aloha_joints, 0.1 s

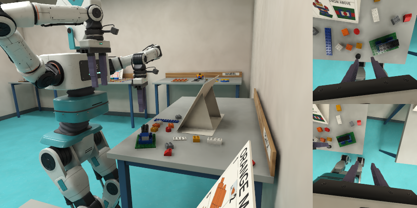R joints 146 47 -110 118 -47 94 -115, 319 -191 312, 0 0 -100, 0 -100 0, 48. L joints 107 34 -100 122 -78 83 99, 350 102 138, 0 0 -100, 23 -97 0, 48. Torso joints 329. Base. Camera 864 -882 411, -39 89 -22, 92 39 -5
[1.871, 0.596, -1.738, 2.121, -1.358, 1.443, 1.726, 0.37, 2.543, 0.823, -1.916, 2.054, -0.827, 1.646, -1.999, 0.37, 0.329, 0.000, 0.000, 0.000]

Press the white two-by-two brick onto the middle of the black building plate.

[1.850, 0.701, -1.775, 2.153, -1.405, 1.435, 1.745, 0.37, 2.543, 0.823, -1.916, 2.054, -0.827, 1.646, -1.999, 0.37, 0.329, 0.000, 0.000, 0.000]
